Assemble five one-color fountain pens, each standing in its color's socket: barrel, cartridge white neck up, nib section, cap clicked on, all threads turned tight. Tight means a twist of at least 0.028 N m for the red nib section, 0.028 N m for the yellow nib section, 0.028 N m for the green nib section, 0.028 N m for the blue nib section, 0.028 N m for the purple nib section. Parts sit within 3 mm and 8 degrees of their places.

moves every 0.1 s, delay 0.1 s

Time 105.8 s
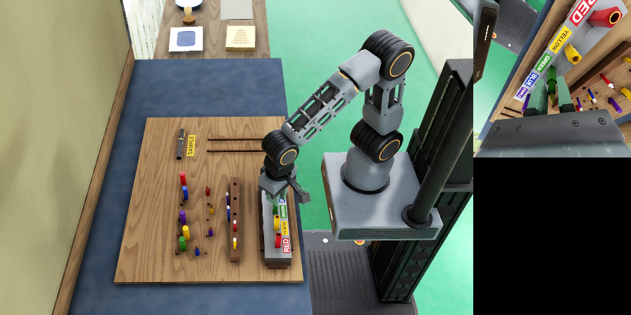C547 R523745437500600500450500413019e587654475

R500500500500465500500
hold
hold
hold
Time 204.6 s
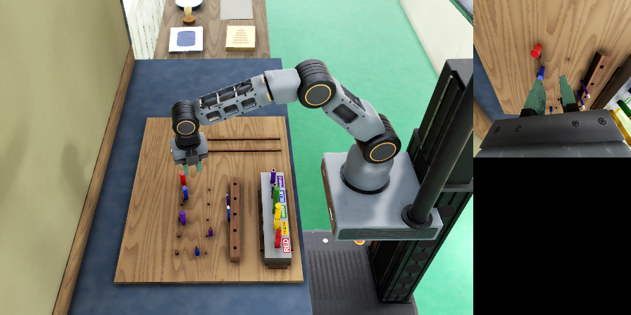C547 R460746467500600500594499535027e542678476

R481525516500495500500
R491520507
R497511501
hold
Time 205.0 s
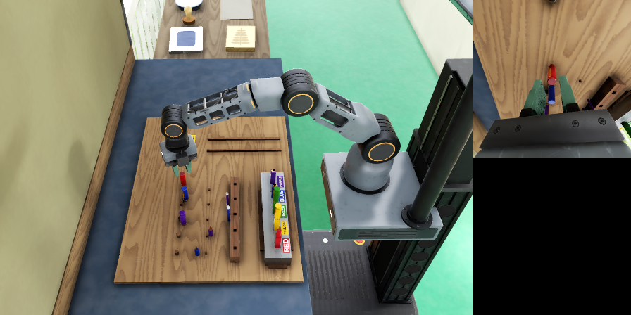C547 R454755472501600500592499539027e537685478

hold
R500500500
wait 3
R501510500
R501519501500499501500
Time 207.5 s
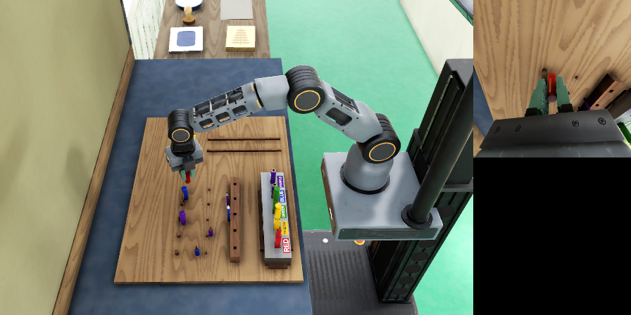C547 R462751465499600500588500547016e544677475

R537473468500486499500
R538476467500486499500
R538478466500485500500
R539479465500485500500
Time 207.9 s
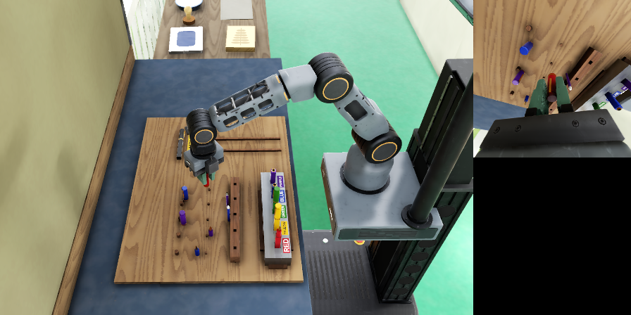C547 R478740451499600501576500565016e558666471

R539480465500485499500
R539482465500485499500
R539483464500485499500
R540484464500485499500
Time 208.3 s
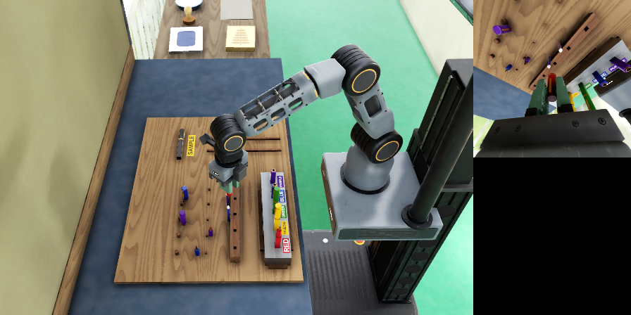C547 R495732435499600501560500580016e570660469

R540485464499485499500
R540486464499486499500
R540487464500487500500
R537490466500489500500
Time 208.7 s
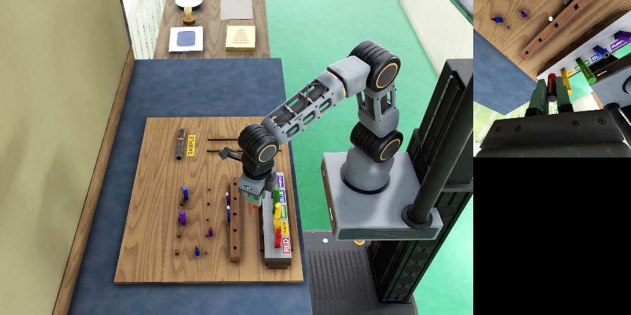C547 R512725419499600500542500591016e580657468

R533494471500493499500
R522501480500497499500
R512505489
R505505495
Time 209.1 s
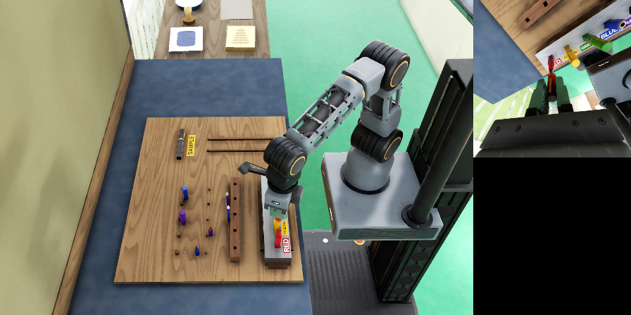C547 R523725410500600501535499594016e583656467

hold
hold
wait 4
R499504500499499499500
R498509500498499497500
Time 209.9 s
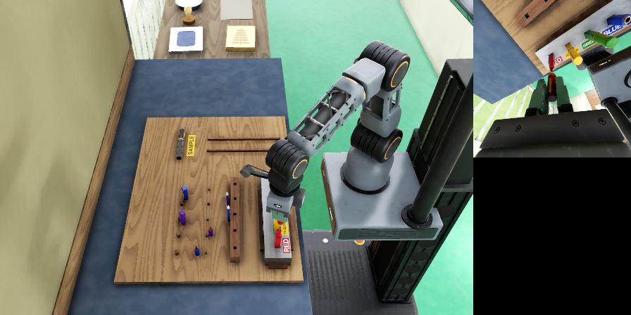C547 R523725409500600500535500594016e583656467

R497513501497500494500
R497514502497500491500
R497514501497500492500
R498514500498500495500
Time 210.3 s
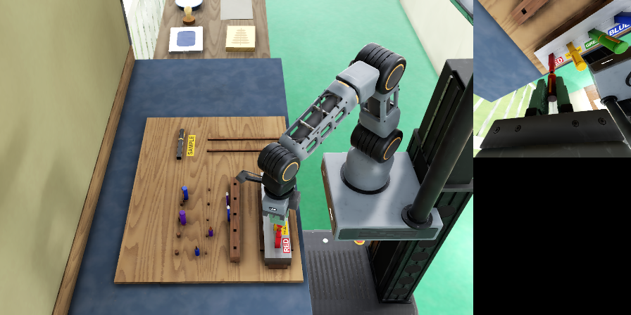C547 R522731410510599496535500594016e579658465

R500512501
R501510501500500501500
R502509499503500508500
R504508498505500513500
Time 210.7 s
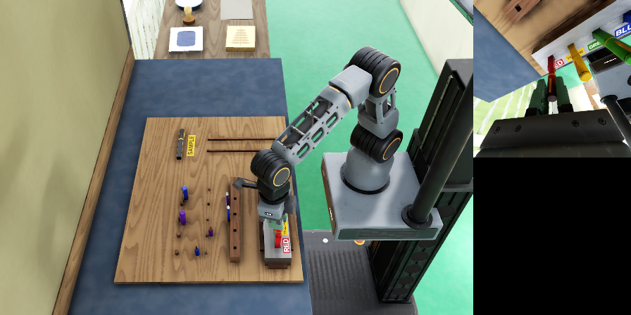C547 R522736410511599496535500594016e578658464

R504509498504500510500
R501511500
R499513501
R500513501
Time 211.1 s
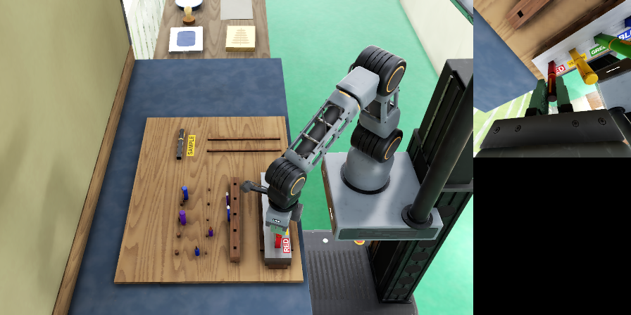C547 R523740409499600500535500594016e580658464

R500513500
R500512500
R500508500
R500502500
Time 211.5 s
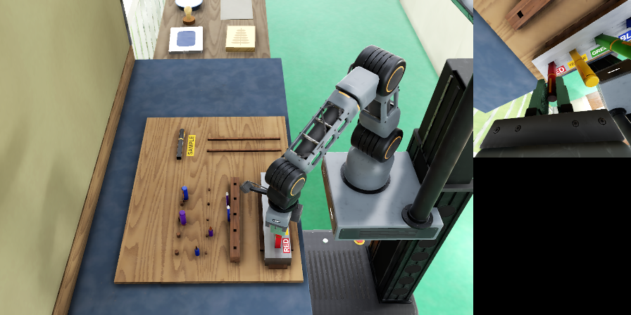C547 R523740409499600500535500594016e580658464

R500497500
R500493500500500500500
R500493501
hold
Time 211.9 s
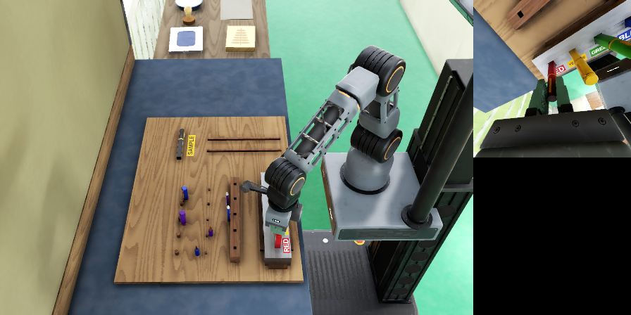C547 R523738409499600500535500594016e581658464

hold
hold
hold
R500503500
R500506500500500500511
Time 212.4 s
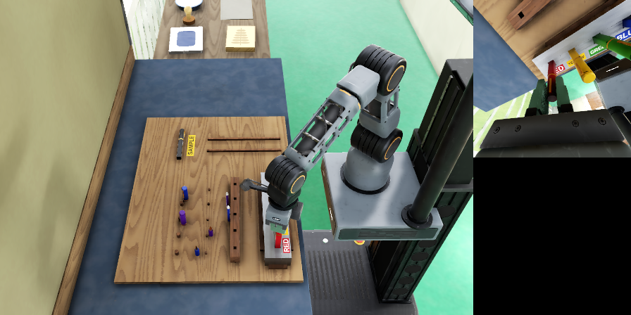C547 R523739410499600500535500594016e581658464

R500505500
hold
hold
hold
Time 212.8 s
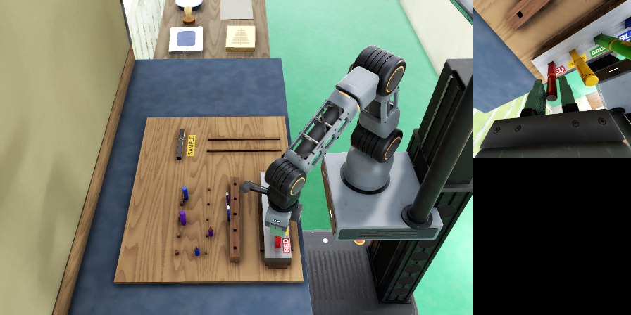C547 R523740410499600500535500594027e580658464

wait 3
R500488500
R500476500
R499473501
R495479504500498500500
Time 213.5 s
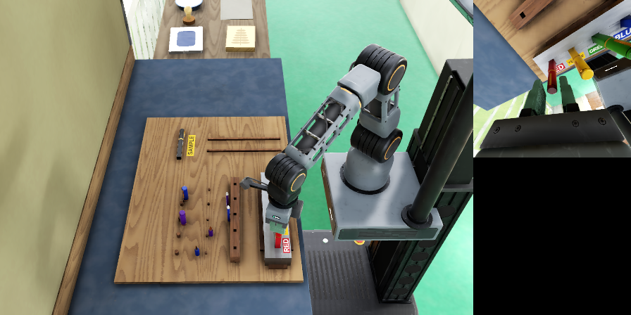C547 R523733410499600500535500594027e582657466

R483490514500492500500
R470500524500484500500
R462509530500476499500
R460514533500471499500
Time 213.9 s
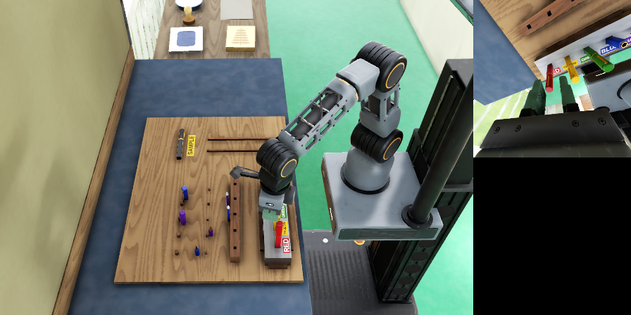C547 R514730417499600500518500598027e578658467

R460519533501469500500
R460522532501469501500
R464526529500472500500
R471528524500477500500
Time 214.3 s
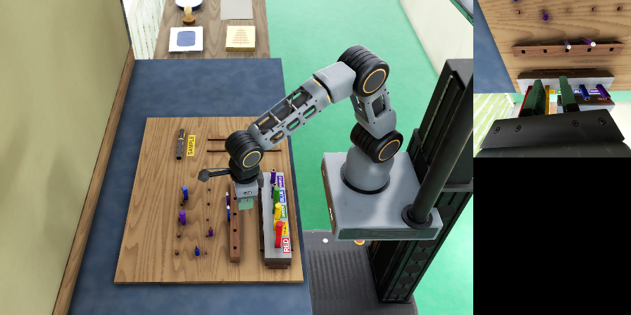C547 R496739431500600500473500596027e567662467

R482525515500486501500
R492519506500494501500
R498511501
hold
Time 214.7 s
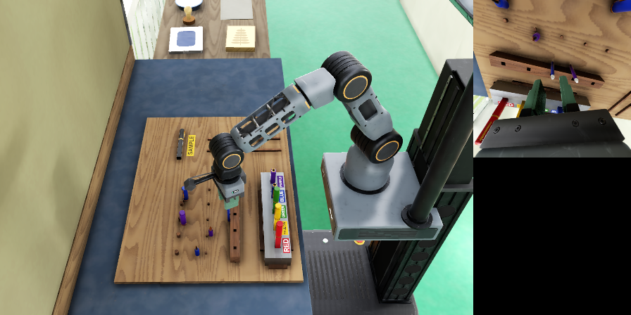C547 R490748437500600500456500590027e562664467

hold
hold
hold
R500508501
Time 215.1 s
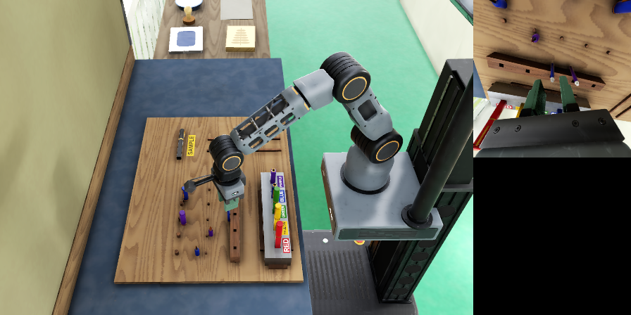C547 R490749437500600500456500590027e562664467

R500515501501500500500
R500515500
R500511499
R500507500
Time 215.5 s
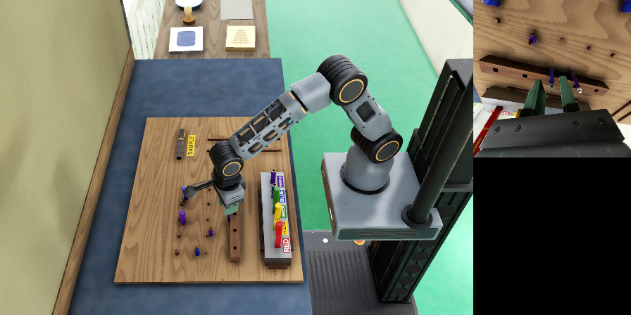C547 R490755437500600501456499590027e560666466

hold
hold
R500499500500500500479
hold
hold
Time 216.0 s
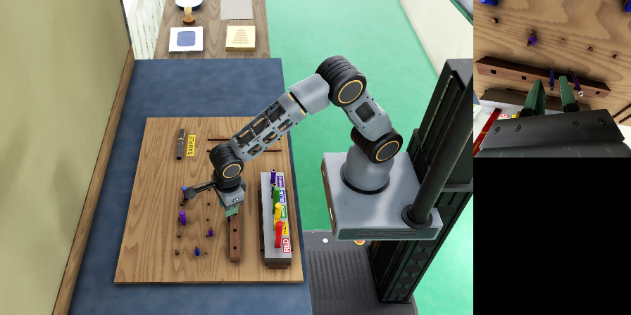C547 R490755437500600501456499590027e560666466

hold
hold
hold
hold
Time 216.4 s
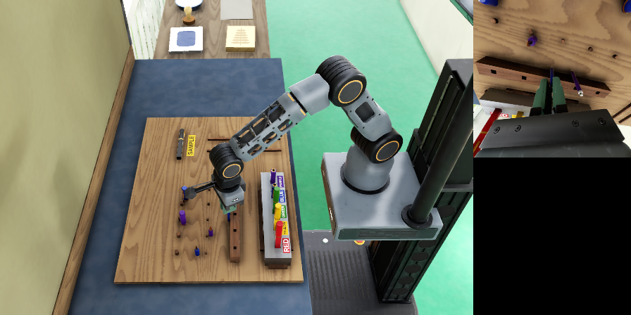C547 R490755437500600501456499590006e560666466

hold
R500500500500500500497
hold
hold
R500500500500500500505
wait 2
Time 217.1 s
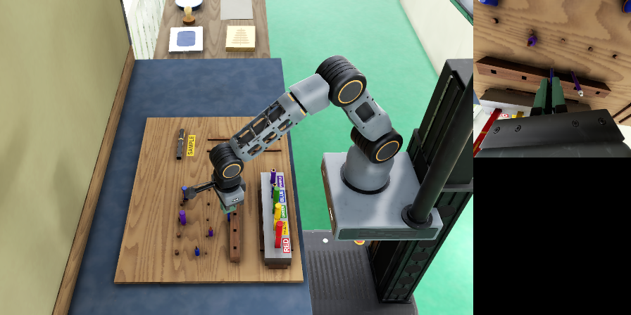C547 R490755437500600501456499590006e560666466

R501488501500499500500
R502474501500497500500
R510462505500488500500
R519457509500478500500
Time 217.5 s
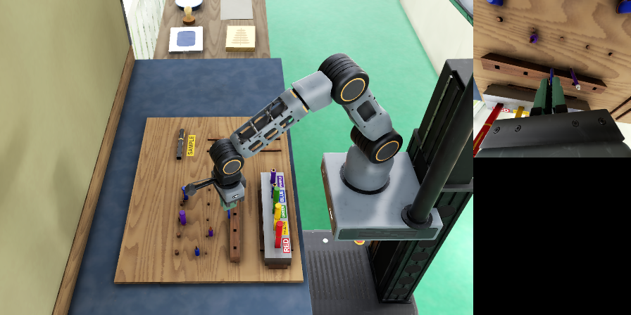C547 R490748437500600501452499588006e564663468

R529459513500473500500
R536465516500471499500
R541473519500470499500
R544479520500471499500
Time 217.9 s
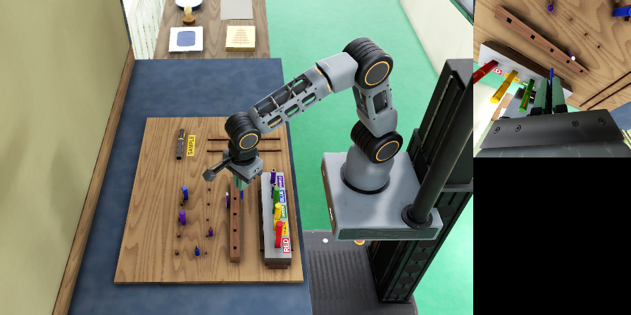C547 R504731443500600500421500561006e582655475

R542487519500475499500
R537494517501481499500
R525502512501489499500
R514508506500495499500
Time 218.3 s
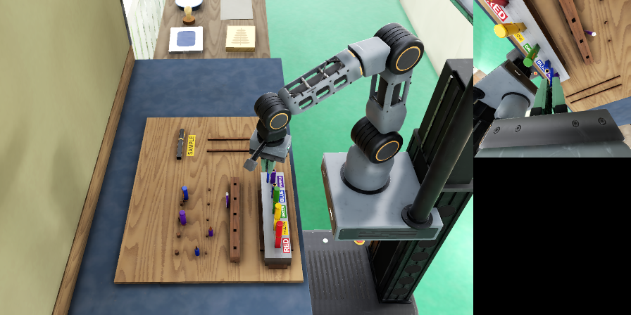C547 R521726451500600501405500532006e598653482

R505507502
hold
hold
hold
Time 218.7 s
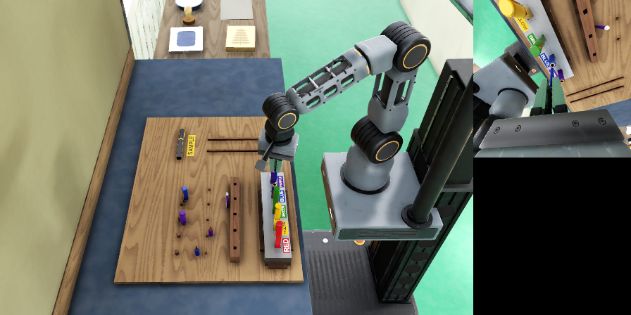C547 R523728452501600500404501529006e598653482

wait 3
R499506500
R499511500501500500500
R500512500
R500512500
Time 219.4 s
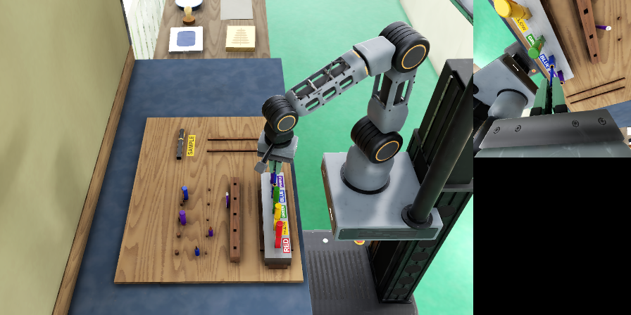C547 R523731452501600501404500530006e597653481

R500517500
R500522500
R500524500
R500523501
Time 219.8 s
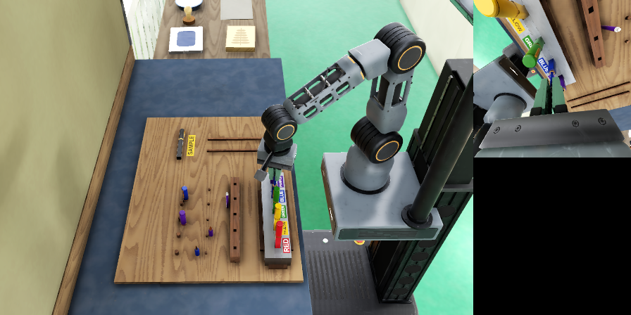C547 R523739452501600501404500529006e593653480

R500518500
R500512500500500500521
R500506500
hold
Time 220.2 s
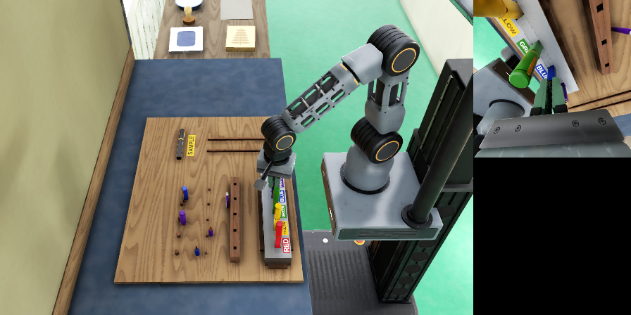C547 R523746452501600501404500529006e591654479

hold
hold
hold
hold
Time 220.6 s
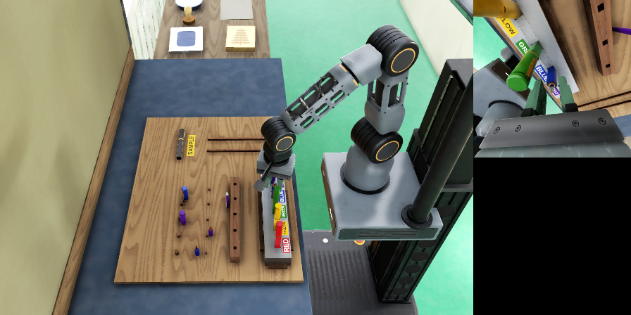C547 R523746452501600501404500529027e591654479

hold
hold
hold
hold
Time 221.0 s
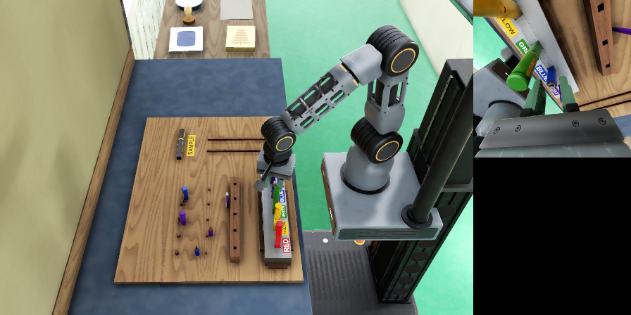C547 R523746452501600501404500529027e591654479

R500487500
R499474499
R491466493500497500500
R481466485500493500500
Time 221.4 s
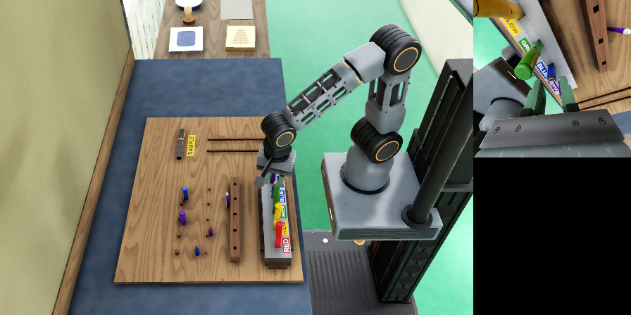C547 R522739451501600501404500529027e593653480

R469476476500488500500
R462488470500484500500
R457498467500483500500
R457504467499482500500
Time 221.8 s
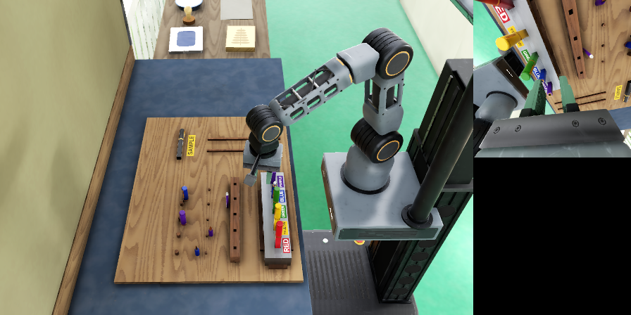C547 R508730440501600502401500510027e580656473

R458509467499482500500
R458513467499482501500
R459517467499482501500
R460520468499482500500
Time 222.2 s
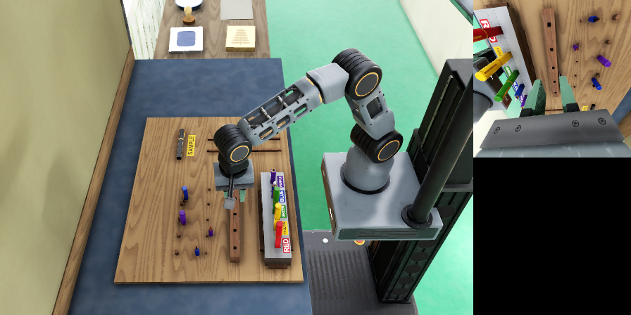C547 R490734426500600501401501483027e561666462

R461525470500482500500
R463529472500483501500
R469533476499486501500
R476535481499489501500
